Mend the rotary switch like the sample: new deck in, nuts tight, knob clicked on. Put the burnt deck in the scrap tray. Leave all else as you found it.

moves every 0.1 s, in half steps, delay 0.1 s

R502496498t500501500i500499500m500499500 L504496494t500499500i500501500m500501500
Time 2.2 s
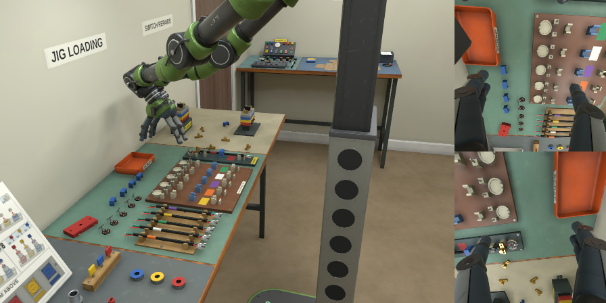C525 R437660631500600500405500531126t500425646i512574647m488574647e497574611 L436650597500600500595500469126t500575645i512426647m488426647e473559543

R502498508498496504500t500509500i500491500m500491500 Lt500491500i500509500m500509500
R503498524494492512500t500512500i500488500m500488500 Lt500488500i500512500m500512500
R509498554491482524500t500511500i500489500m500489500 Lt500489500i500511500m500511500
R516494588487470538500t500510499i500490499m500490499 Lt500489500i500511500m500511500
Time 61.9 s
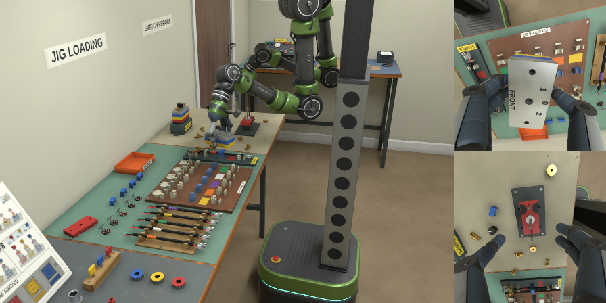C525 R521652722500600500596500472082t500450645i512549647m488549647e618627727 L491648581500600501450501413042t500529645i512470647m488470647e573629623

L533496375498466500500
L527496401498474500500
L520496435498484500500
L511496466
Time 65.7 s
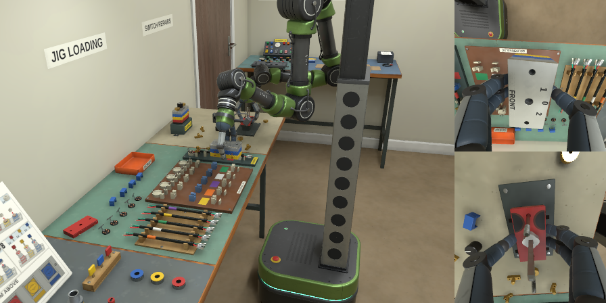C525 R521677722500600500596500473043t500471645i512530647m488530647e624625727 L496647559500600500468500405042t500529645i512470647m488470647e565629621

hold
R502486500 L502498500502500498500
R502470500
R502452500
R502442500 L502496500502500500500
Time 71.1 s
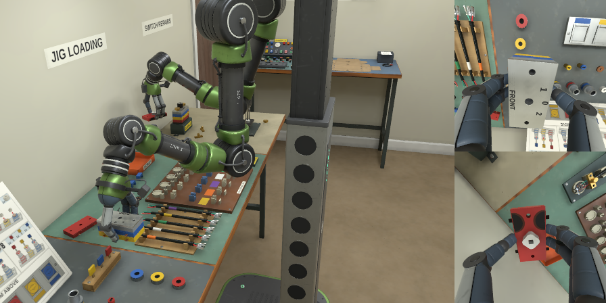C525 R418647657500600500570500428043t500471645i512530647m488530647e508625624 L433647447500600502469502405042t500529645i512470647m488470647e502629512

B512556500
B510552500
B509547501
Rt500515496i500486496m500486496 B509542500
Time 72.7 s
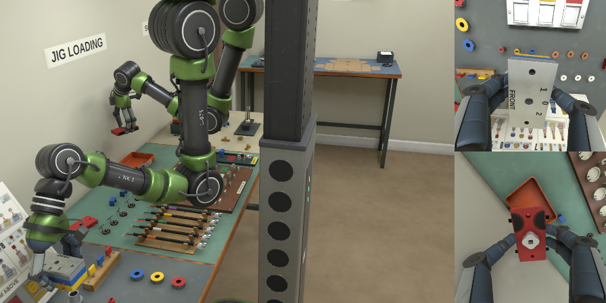C525 R397647621500600500570500428042t500470645i512530646m488530646e485625584 L412647411500600501469501405042t500529645i512470647m488470647e480629472

hold
hold
hold
hold
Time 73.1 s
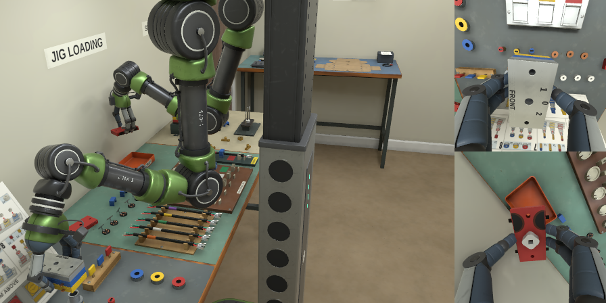C525 R397647620500600500570500428042t500470645i512530646m488530646e485625584 L412647410500600502469502405042t500529645i512470647m488470647e480629472

hold
hold
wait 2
R506512504
R510528506
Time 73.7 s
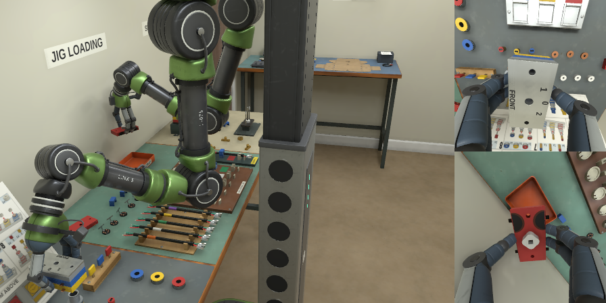C525 R397647621500600500570500428042t500470645i512530646m488530646e485625584 L412647411500600502469502405042t500529645i512470647m488470647e480629472

R516554510
R520570511
R520584511498502500500
R518588512
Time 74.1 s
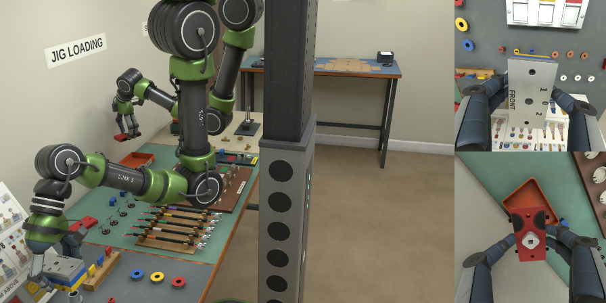C525 R399656622500600500570500428042t500470645i512530646m488530646e488626584 L412647411500600502469502405042t500529645i512470647m488470647e480629472

R516590510
R512590508
R508592504
R504590502
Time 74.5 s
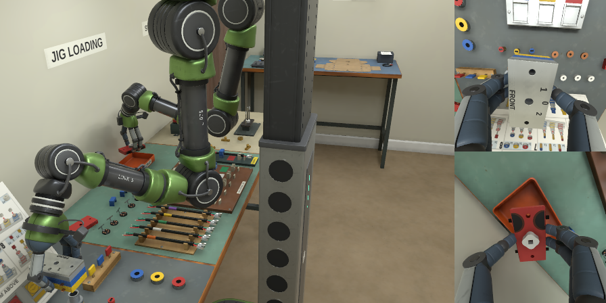C525 R401670623500600499569499428042t500470645i512530646m488530646e493627583 L412647411500600502469502405042t500529645i512470647m488470647e480629472

R504580500
R504566500
R504546500
R502530500
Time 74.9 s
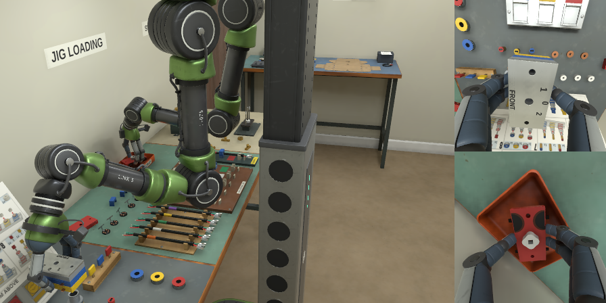C525 R401683623500600499569499428042t500470645i512530646m488530646e494628582 L412647411500600502469502405042t500529645i512470647m488470647e480629472

R502516500
hold
hold
hold
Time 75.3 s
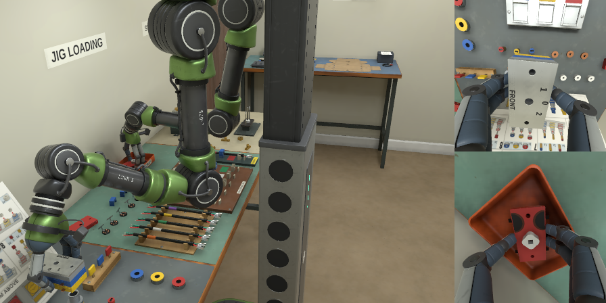C525 R401686623500600499569499428042t500470645i512530646m488530646e494628582 L412647411500600502469502405042t500529645i512470647m488470647e480629472

Rt500512498i500490498m500490498
R502500500t500504499i500496499m500496499
Rt500499500i500501500m500501500
Rt500498500i500502500m500502500
R502498500t500498500i500503500m500503500
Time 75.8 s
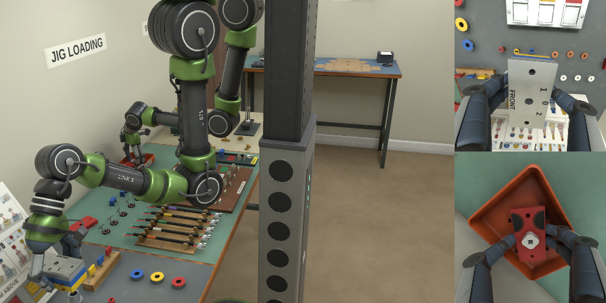C525 R401686623500600499569499428045t500469645i512531646m488531646e495628582 L412647411500600502469502405042t500529645i512470647m488470647e480629472

R502496500t500498500
R502490500
R502486500
R502482502t500499500
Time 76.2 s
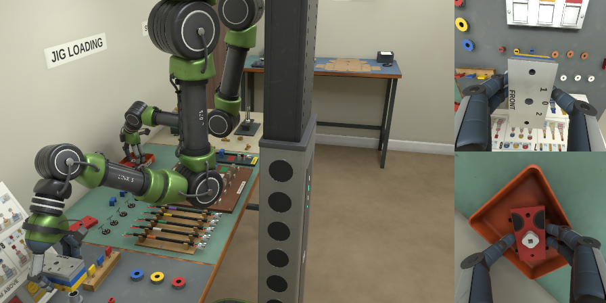C525 R401686623500600499569499428050t500467645i512533646m488533646e495628582 L412647411500600502469502405042t500529645i512470647m488470647e480629472

R502480502
Rt500499500 Lt500481495i500519494m500520494
hold
R502496500
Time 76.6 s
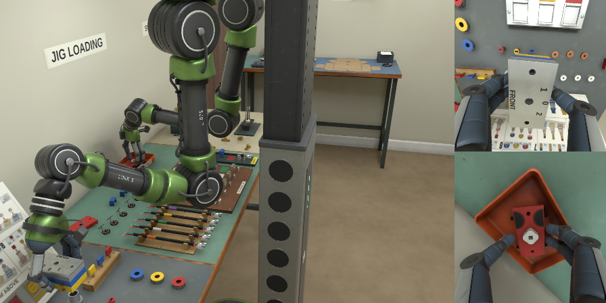C525 R401683624500600499569499428050t500466645i512533646m488533646e495628582 L412647411500600502469502405042t500529645i512470646m488470647e480629472

hold
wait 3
R500498502t500504500i500495500m500495500
R498498502502500500500 Lt500479494i500517495m500518495
Rt500504500
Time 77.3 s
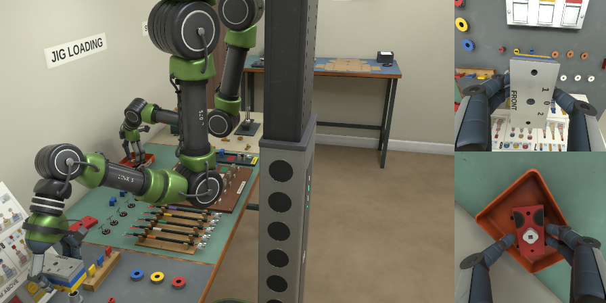C525 R401683623500600499569499428050t500466645i512533646m488533646e494628582 L412647411500600502469502405042t500530645i512471646m488471646e480629472

Rt500504500i500495500m500495500
Rt500504500i500495500m500495500
Rt500504500i500495500m500495500
Rt500504500i500495500m500495500
